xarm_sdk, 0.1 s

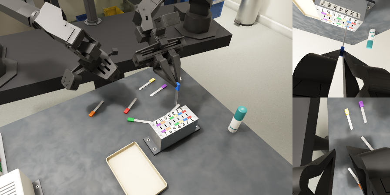R 359 -35 79, -18 42 -89, 94 34 -3, 24. L 539 89 164, 87 13 -48, -17 99 -4, 6. Camera 878 -126 534, -63 25 -74, 37 93 -1
right.set_servo_cartesian([359.0, -35.3, 78.9, -178.2, -27.3, 109.2])
right.set_gripper_position(307)
left.set_servo_cartesian([538.5, 89.0, 164.5, -175.6, 61.0, -166.6])
left.set_gripper_position(75)

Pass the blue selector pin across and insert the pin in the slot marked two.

right.set_servo_cartesian([350.1, -37.7, 73.3, -179.3, -24.1, 110.8])
right.set_gripper_position(303)
left.set_servo_cartesian([559.1, 93.9, 155.1, -180.3, 60.9, -170.4])
left.set_gripper_position(0)
